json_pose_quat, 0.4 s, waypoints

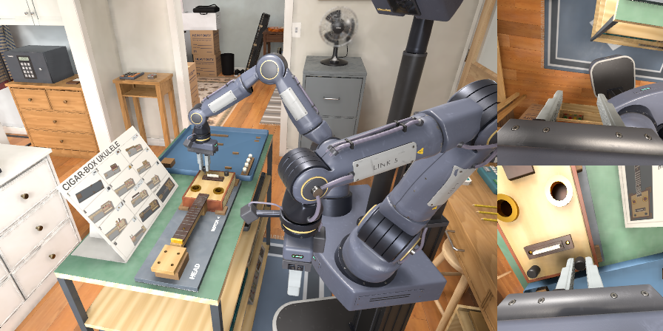R 469 -393 945, 0 0 -100, 87 -49 0, 18. L 300 320 1115, 1 -1 -100, -30 -96 1, 58. Base. Camera 436 727 1606, -11 -85 -51, -99 14 -2
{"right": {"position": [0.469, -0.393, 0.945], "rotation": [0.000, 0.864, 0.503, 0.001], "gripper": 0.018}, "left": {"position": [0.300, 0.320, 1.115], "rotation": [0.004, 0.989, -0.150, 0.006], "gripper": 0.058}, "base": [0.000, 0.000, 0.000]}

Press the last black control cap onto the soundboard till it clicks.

{"right": {"position": [0.469, -0.394, 0.937], "rotation": [0.001, 0.865, 0.502, 0.001], "gripper": 0.000}, "left": {"rotation": [0.002, 0.989, -0.150, 0.001]}}
